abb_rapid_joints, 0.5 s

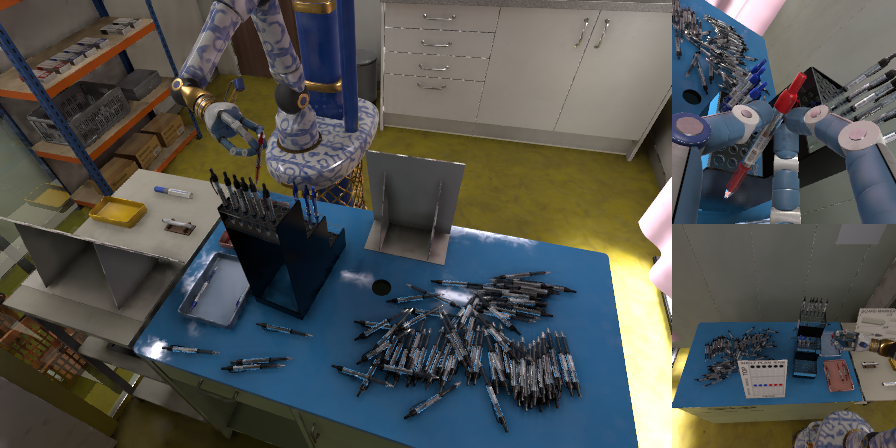R joints 18 4 5 120 84 78 -45, 479 157 356, 32 93 -20, 94 -28 21, 7, tips 0 -18 147, 7 6 147, -6 5 147. Torso joints 464. Base. Camera 1039 642 858, -60 -33 -73, -41 91 -7
MoveAbsJ [17.7,3.7,5.3,120.3,83.7,77.9,-45.3], vmax, fine, tool0;
g_MoveTo 7.0;
Set_thumb [0.0,-17.7,146.7];
Set_index [7.0,5.7,146.6];
Set_middle [-5.8,5.3,146.7];
Set_torso [463.8];
Set_base [0.0,0.0,0.0];

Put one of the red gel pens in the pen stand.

MoveAbsJ [11.1,9.5,11.3,127.0,105.9,70.6,-48.2], vmax, fine, tool0;
g_MoveTo 0.0;
Set_thumb [0.0,-11.4,144.3];
Set_index [0.7,-0.3,142.2];
Set_middle [1.0,-0.5,142.4];
Set_base [0.0,-0.1,0.0];
